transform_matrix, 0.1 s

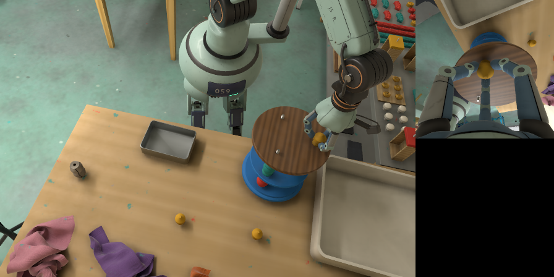R 442 169 278, 0 1 -100, 33 -94 -1, 25, tips 0 -20 146, 21 8 146, -16 11 145. Base. Camera 828 -226 962, -51 12 -85, 13 99 6
matrix: 0.945 0.328 0.005 0.442 0.328 -0.945 0.010 0.169 0.008 -0.008 -1.000 0.278; gripper: 0.025; thumb: 0.000 -0.020 0.146; index: 0.021 0.008 0.146; middle: -0.016 0.011 0.145
base: 0.000 0.000 0.000

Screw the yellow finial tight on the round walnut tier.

matrix: 0.967 0.254 0.006 0.443 0.254 -0.967 0.010 0.169 0.008 -0.008 -1.000 0.277; gripper: 0.010; thumb: 0.000 0.000 0.135; index: -0.007 -0.001 0.131; middle: 0.005 -0.006 0.131
